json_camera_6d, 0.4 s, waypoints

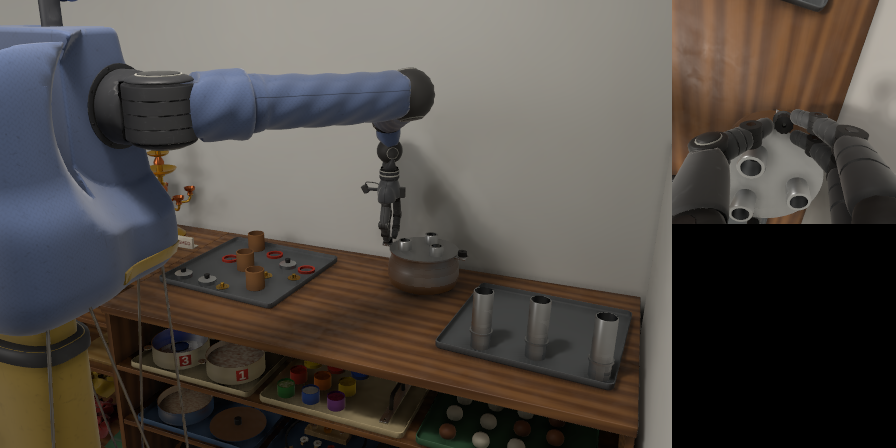R 163 30 2018, 1 94 34, 30 -33 89, 21, tips 0 -25 175, 15 18 178, -15 19 178. Base. Camera 823, -1 -95 -32
{"arm": {"position": [0.163, 0.030, 2.018], "rotation": [-0.952, -0.093, 0.291, 0.305, -0.331, 0.893], "gripper": 0.021, "thumb": [0.000, -0.025, 0.175], "index": [0.015, 0.018, 0.178], "middle": [-0.015, 0.019, 0.178]}, "base": [0.000, 0.000, 0.000]}

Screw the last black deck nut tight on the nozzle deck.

{"arm": {"position": [0.165, 0.028, 2.017], "rotation": [-0.932, 0.137, -0.336, -0.362, -0.319, 0.876], "gripper": 0.026, "thumb": [0.000, -0.025, 0.176], "index": [0.015, 0.023, 0.178], "middle": [-0.015, 0.023, 0.178]}, "base": [0.000, 0.000, 0.000]}
